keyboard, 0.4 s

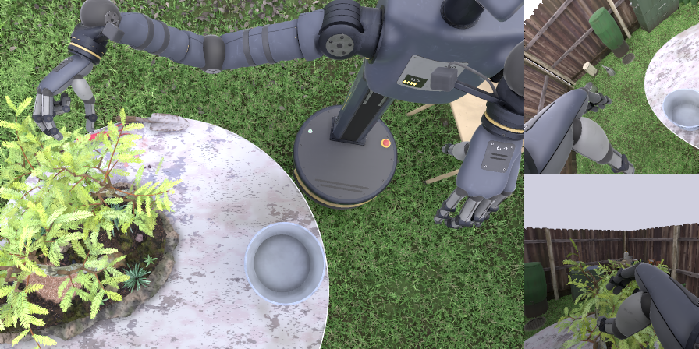R -374 707 255, 6 59 -80, -76 -50 -42, 45, tips 15 17 124, 23 77 126, 6 77 125, -10 40 66, -22 39 60. L 291 613 126, 0 100 0, 17 0 99, 96, tips 15 12 123, 21 -106 124, 4 -106 125, -13 -107 122, -28 -104 102. Camera 1429, -1 97 22, 100 1 0

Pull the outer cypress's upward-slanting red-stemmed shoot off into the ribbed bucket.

R> d23 r4 w50 e6 j9
